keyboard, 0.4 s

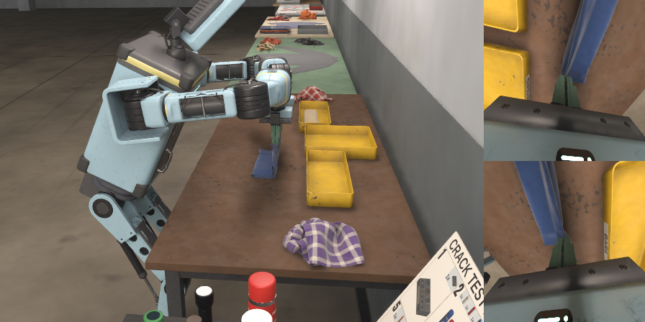R 109 585 1662, 0 100 1, 99 0 -13, 2. L 132 585 1817, 1 100 0, -99 1 13, 2. Base. Camera 701, -1 37 93, 100 1 0

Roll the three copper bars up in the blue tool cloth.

R> a23 r4 w2 x2 L> a21 r4 w3 k1 x2
